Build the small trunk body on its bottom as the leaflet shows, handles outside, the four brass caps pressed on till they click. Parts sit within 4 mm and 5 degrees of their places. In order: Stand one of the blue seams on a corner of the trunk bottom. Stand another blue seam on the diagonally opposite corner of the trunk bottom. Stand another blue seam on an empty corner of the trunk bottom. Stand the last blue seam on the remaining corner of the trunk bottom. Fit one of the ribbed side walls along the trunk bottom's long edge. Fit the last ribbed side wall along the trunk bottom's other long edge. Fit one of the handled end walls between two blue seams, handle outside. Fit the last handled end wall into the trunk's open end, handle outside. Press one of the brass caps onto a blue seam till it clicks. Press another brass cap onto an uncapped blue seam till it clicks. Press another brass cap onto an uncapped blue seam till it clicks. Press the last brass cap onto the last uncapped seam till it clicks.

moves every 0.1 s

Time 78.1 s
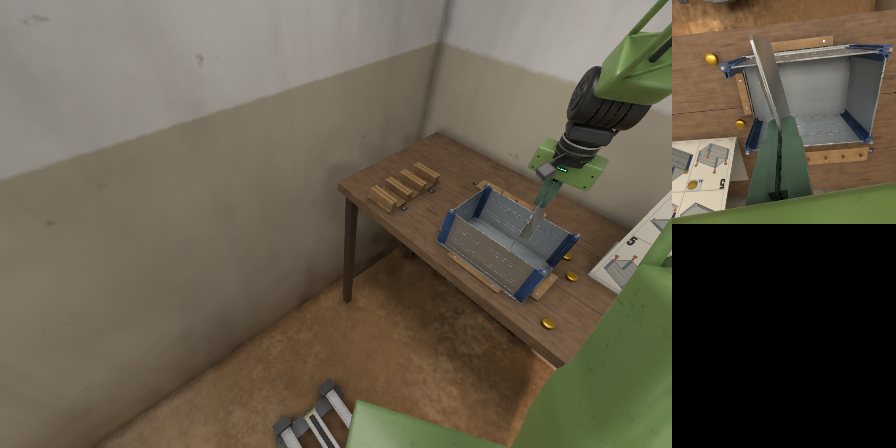C547 R616621375500600501426500567001e585474301

B500500446
B500500453
B500500469
hold
hold
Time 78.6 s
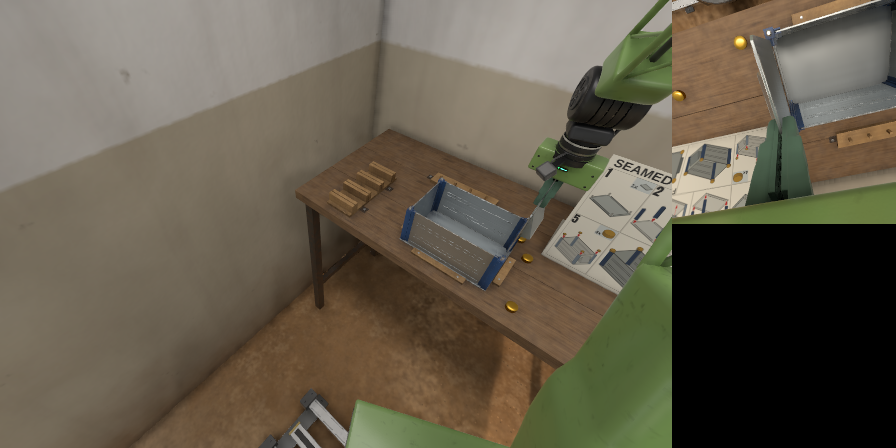C547 R616621375500600501426499567001e585474301

hold
hold
hold
R500503500
R500507500
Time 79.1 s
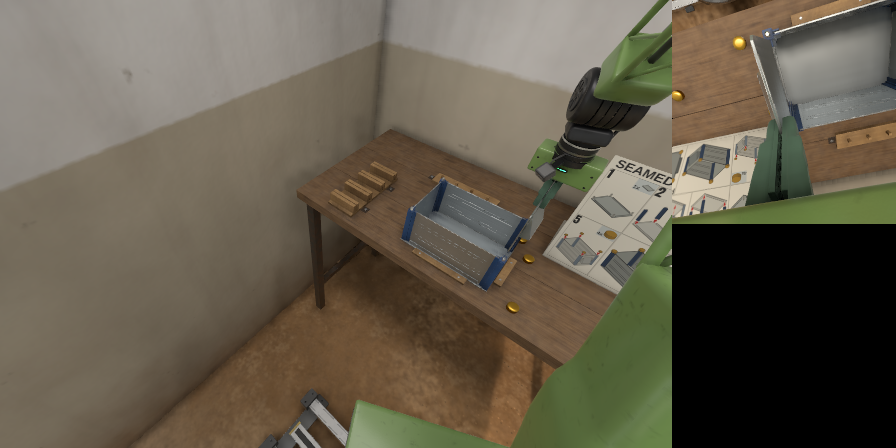C547 R616622375500600501426499567001e585475302

R500511500499500500500
R500511500
R500510500
R499507499
hold
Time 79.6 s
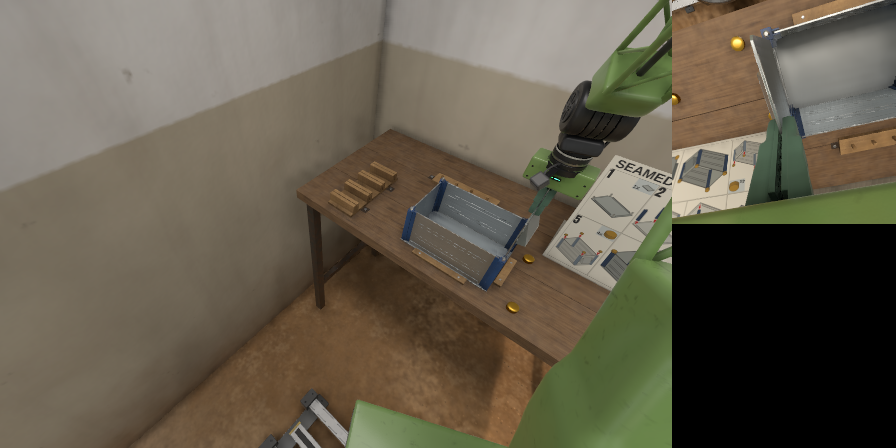C547 R616627375500600500426500567001e587476306

hold
hold
R501506500
R500514500
R500526501
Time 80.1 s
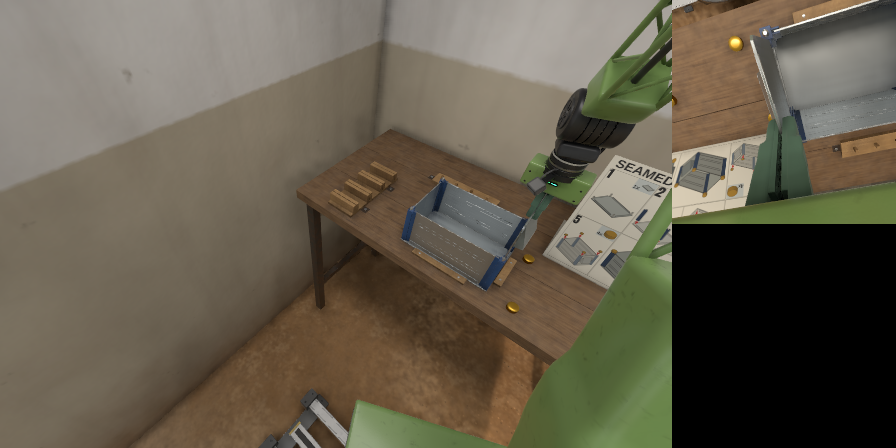C547 R616632375500600500426500567001e588477308

R500534500
R500539500
R500539500
R500535500
R500530500
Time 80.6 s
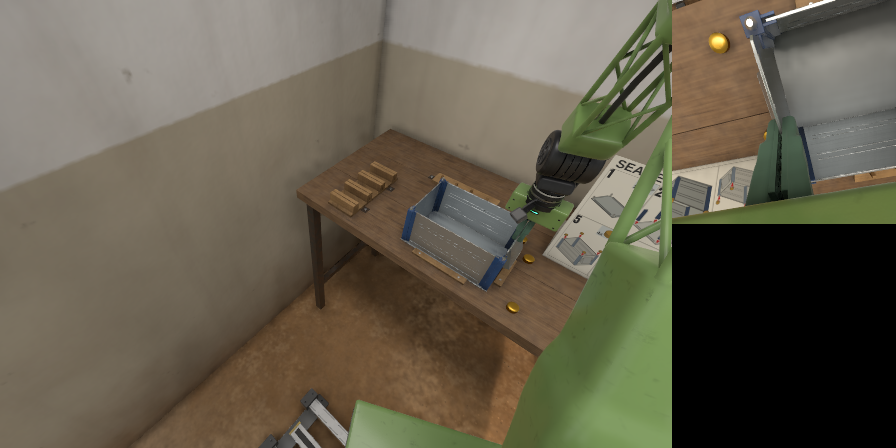C547 R616652375500600500426500567001e594486323

R500521499
R500513499
R500505500
hold
hold
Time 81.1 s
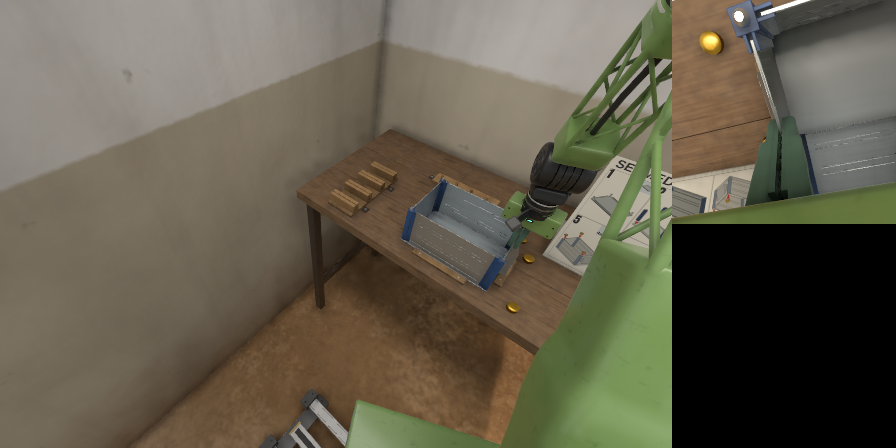C547 R616656375500600500426500567001e597489329

hold
R500502500500500500534
hold
hold
hold
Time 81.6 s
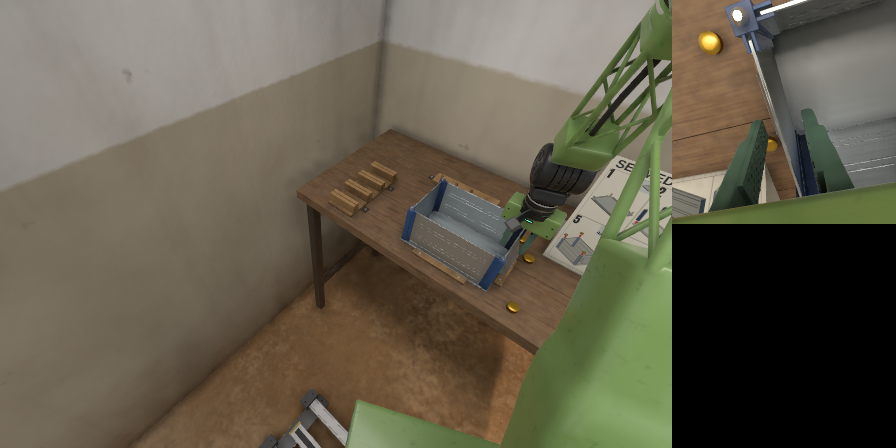C547 R616657375500600500426500567040e597489329

hold
hold
R500498500
R500493500
R500486499
R499476492499502501500
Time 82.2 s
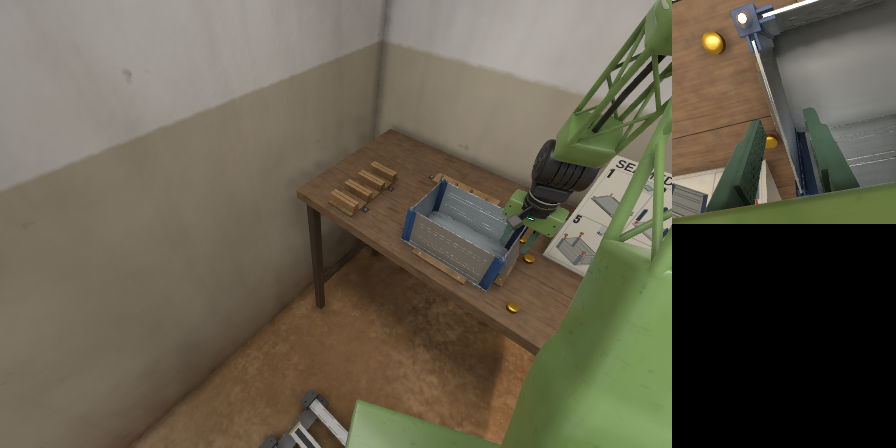C547 R616654375500600500426500567040e596487327

R498470482499504502500
R497479466498508503500
R497494454497511504500
R497506451496512505500
R497514452496512504500
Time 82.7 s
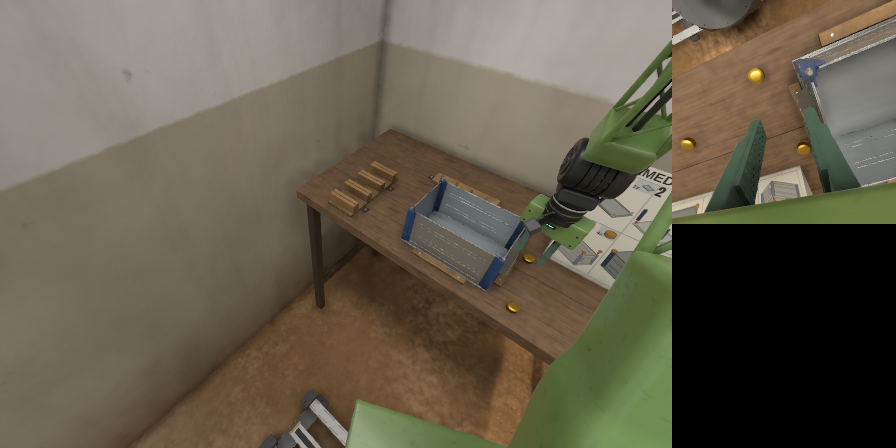C547 R615646356494600496437499578040e595480312

R497527463496509503500
R498537476497506502500
R499539489
R500532496
R500522499500500500500
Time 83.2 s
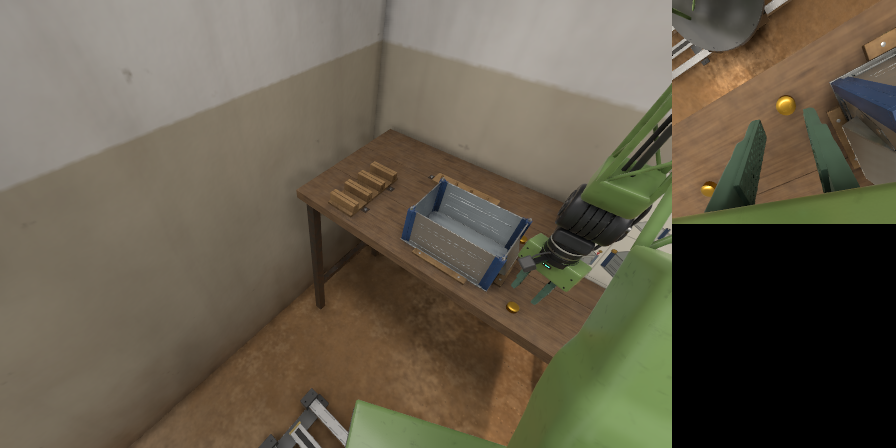C547 R614663345490599493445500584040e606489324

R500514500
R500506499
hold
R500500500
hold
R500501500
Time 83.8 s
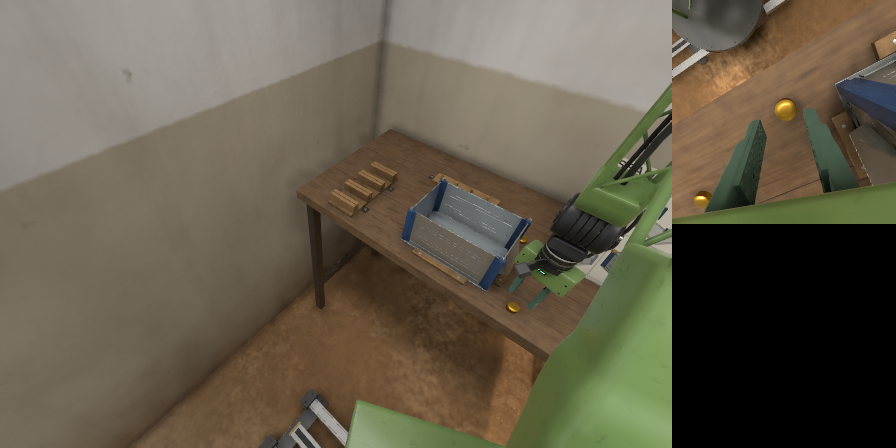C547 R614667344490599493445500584040e608491327

R500506500
R500514500
R500523501
R501526501499500500500
R501521500
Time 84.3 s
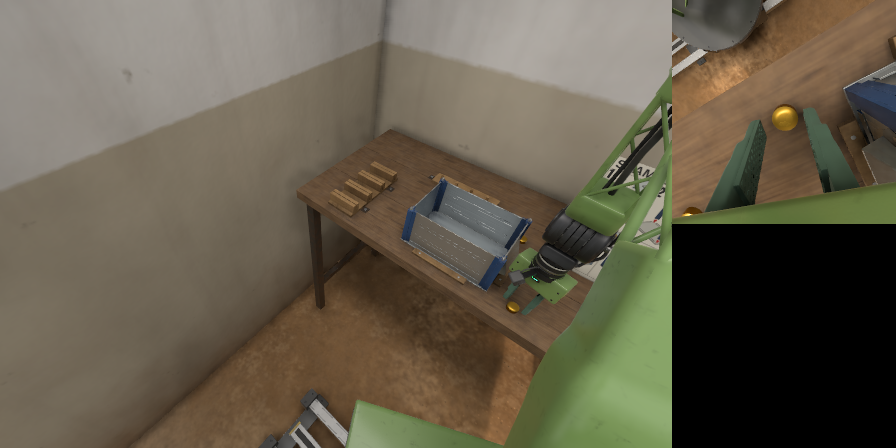C547 R614676345490599493445501584040e613498336

R500513500499500499500
R500506500
hold
hold
hold
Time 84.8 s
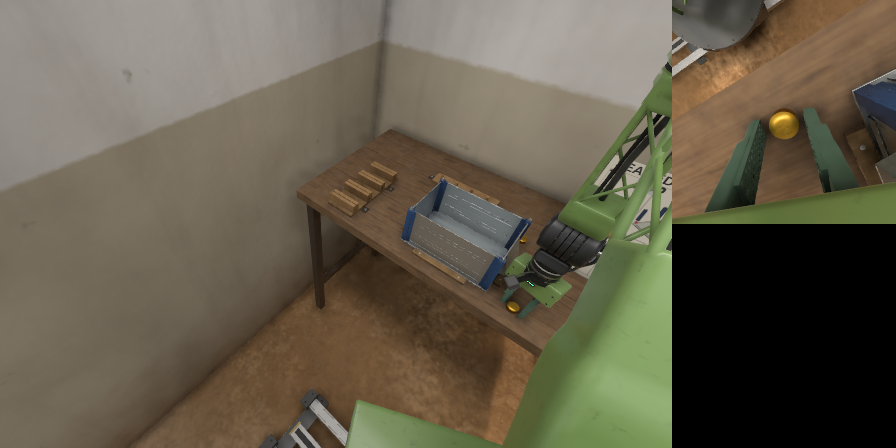C547 R614679345491599492445502584040e615502340

hold
hold
R500500500500500500460
hold
hold
hold
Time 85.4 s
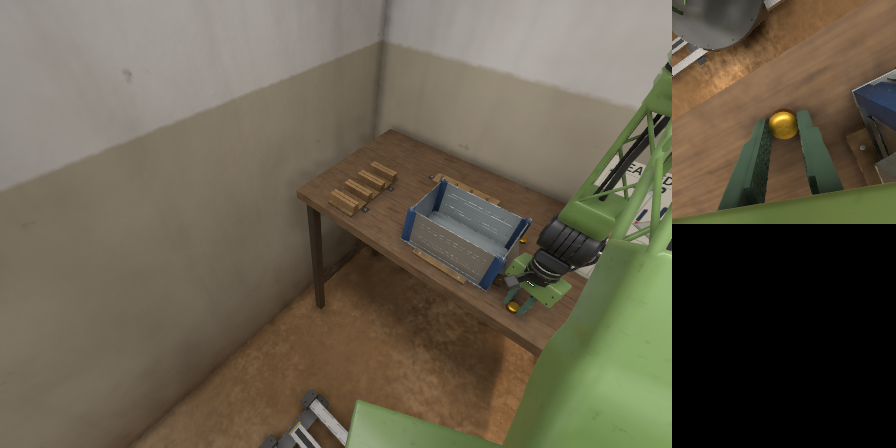C547 R614679345491599492445502584028e615502340

hold
hold
R500496500
R499490499501500501500
R499479499502500501500
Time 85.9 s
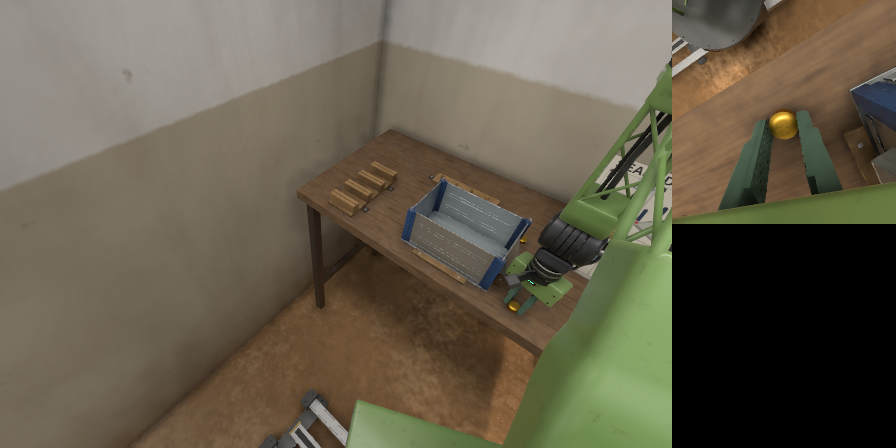C547 R614678345491599492445502584027e614500338

R500465499
R500453499
R501448499
R498448502500501500500
R492450507500503500500
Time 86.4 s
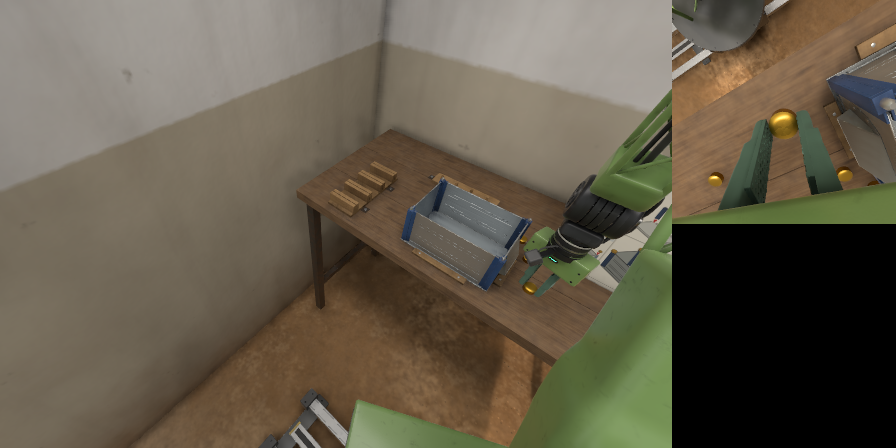C547 R614654345490599494446500584027e600482314

R482458516500505500500
R473472527500507501500
R465485535500509501500
R462495538500510501500
R461499538501510500500
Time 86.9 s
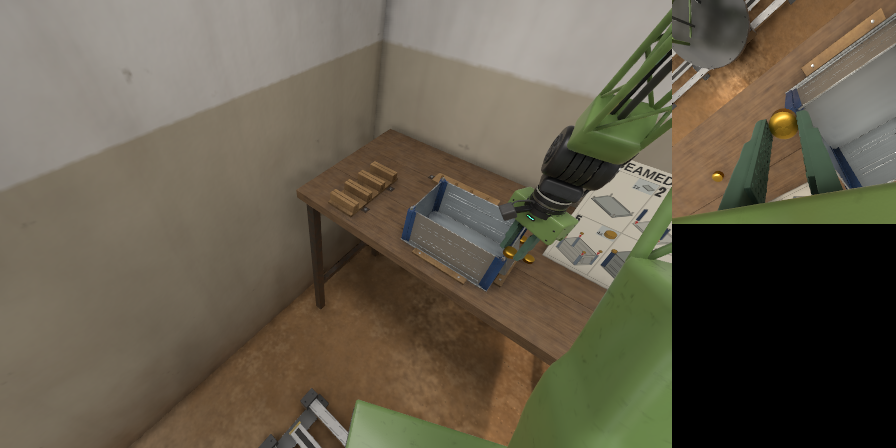C547 R599640359489599495458500591027e585477308

R461501538501510501500
R461500538501510501500
R461500539501510501500
R461501539501510501500
R461501538501510501500
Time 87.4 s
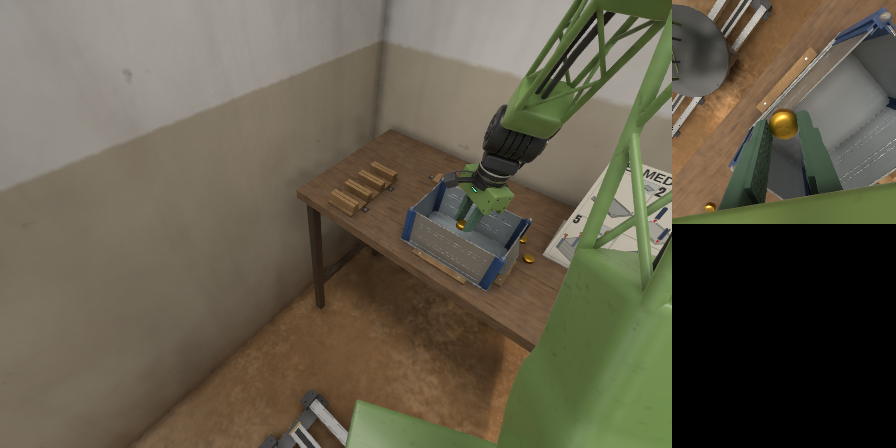C547 R578640379488599498475499597027e574480318

R461501538500510501500
R461500538500510501500
R465501535501509501500
R471501529501508501500
R480503520501506501500
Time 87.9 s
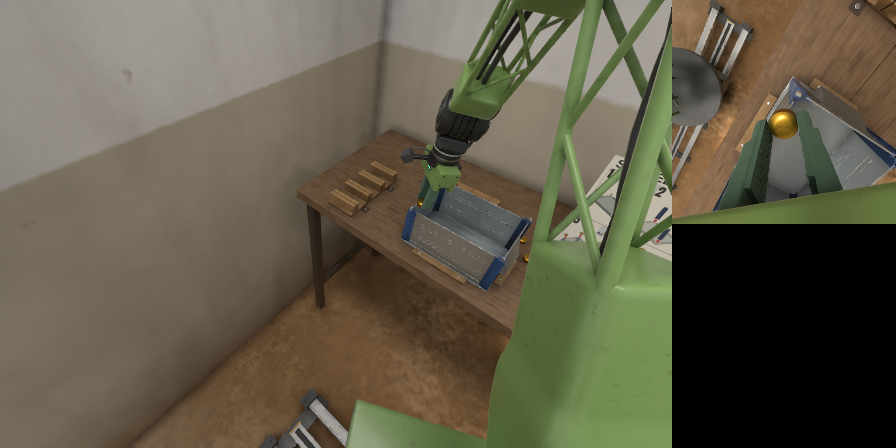C547 R560640396487599500491499600027e564484328

R489508511
R496507504
hold
hold
R500500500
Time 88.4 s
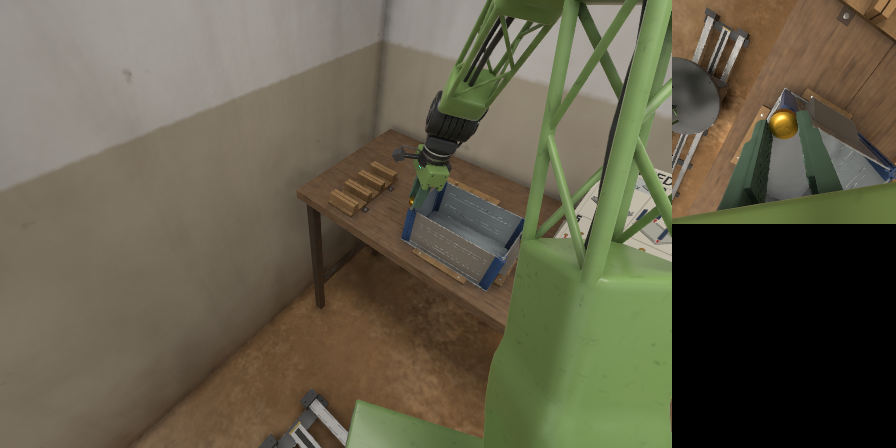C547 R556642400486599501495498600027e563486331

hold
R499502501
R499505501499501499500
R499510502
R499513501498500499500
R500512501
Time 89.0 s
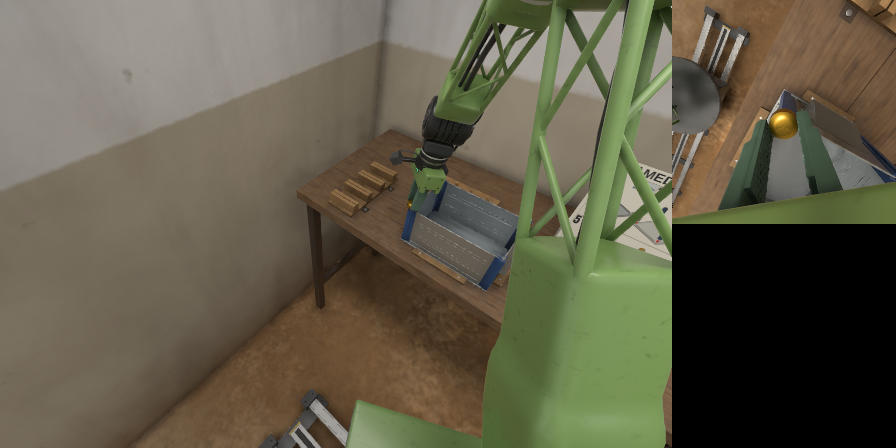C547 R555645401487599500496499600027e562488335

R500509501
R500505500
hold
R500502500
hold
hold
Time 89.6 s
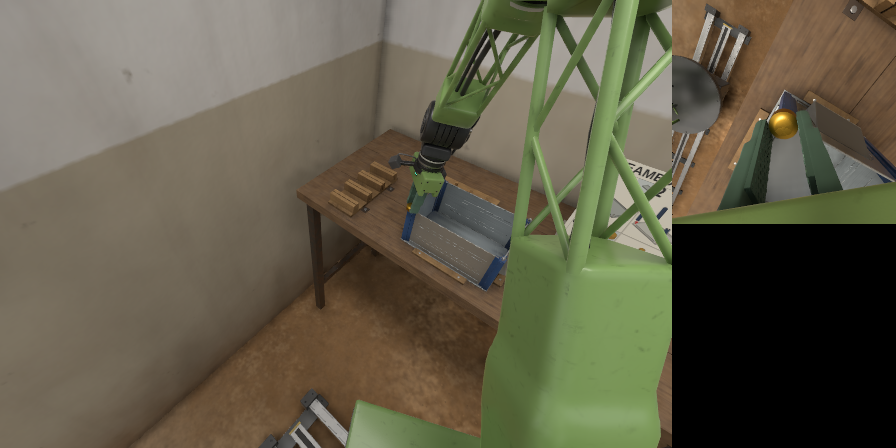C547 R555648401488599499495501600027e562490337

R500502500500500500510
R500502500500500500509
hold
hold
R500498500501500499500
